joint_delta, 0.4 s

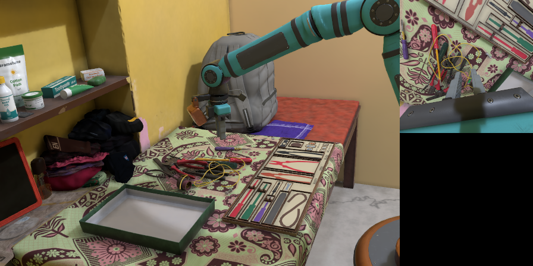R joints 43 16 99 0 65 -45, 592 -491 182, -1 0 -100, -5 100 0, 22. Base. Camera 931 830 725, -18 -91 -36, -97 23 -8

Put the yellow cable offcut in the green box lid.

R471596455505447298500 B500500500
